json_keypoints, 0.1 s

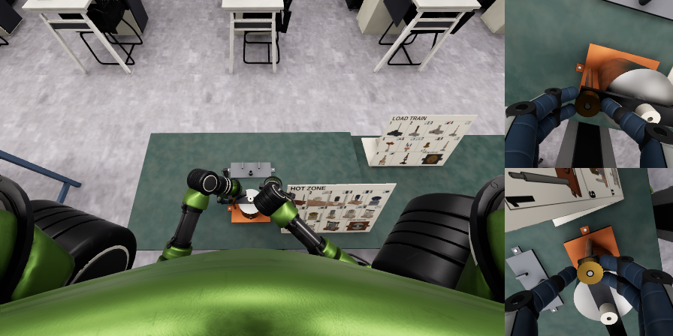R 302 -72 191, -1 -1 -100, -97 25 1, 27, tips 0 -23 144, 12 21 146, -12 21 146. L 301 84 191, -2 2 -100, 15 -99 -2, 27, tips 0 23 144, 12 -21 146, -12 -22 146. Base. Head 0 66. Camera 91 0 968, 41 0 -91, 0 -100 0
{"right": {"points": [303.8, -70.5, 311.4, 324.7, -77.7, 191.2, 279.5, -65.9, 191.7], "thumb": [0.0, -22.5, 144.4], "index": [11.5, 21.2, 146.1], "middle": [-11.5, 21.3, 146.4]}, "left": {"points": [303.4, 81.7, 310.7, 304.9, 60.6, 190.3, 297.8, 106.9, 191.2], "thumb": [0.0, 22.7, 144.2], "index": [11.5, -20.8, 146.3], "middle": [-11.5, -21.8, 146.2]}, "base": [0.0, 0.0, 0.000], "head": [-0.002, 1.149]}

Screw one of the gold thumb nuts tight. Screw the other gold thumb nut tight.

{"right": {"points": [302.6, -70.7, 312.2, 324.2, -64.6, 192.1, 280.2, -77.3, 192.3], "thumb": [0.0, -23.1, 144.9], "index": [11.5, 20.3, 145.9], "middle": [-11.5, 21.3, 146.3]}, "left": {"points": [302.4, 82.2, 311.4, 317.2, 64.9, 191.1, 285.6, 101.8, 191.7], "thumb": [0.0, 23.7, 144.7], "index": [11.5, -22.3, 146.3], "middle": [-11.5, -22.7, 146.2]}, "base": [0.0, 0.2, 0.000]}
